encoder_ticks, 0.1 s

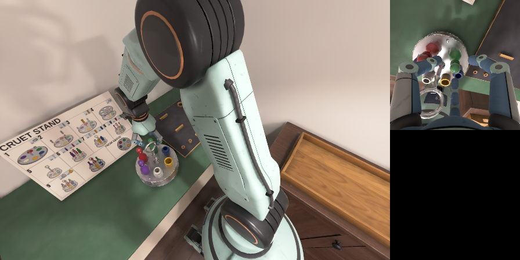R joints 1 17 112 0 43 101, 426 -10 948, 0 0 -100, -21 -98 0, 59, tips 0 -37 147, 32 18 146, -33 19 147. Torso joints 261. Base. Camera 23 153 1504, 41 -47 -78, -76 -65 0
2062,2236,3325,2048,2533,3199,59,0,-37,147,32,18,146,-33,19,147,261,0,0,2048

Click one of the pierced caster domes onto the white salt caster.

2071,2212,3304,2050,2579,3161,59,0,-38,146,32,19,146,-33,19,146,261,0,0,2048
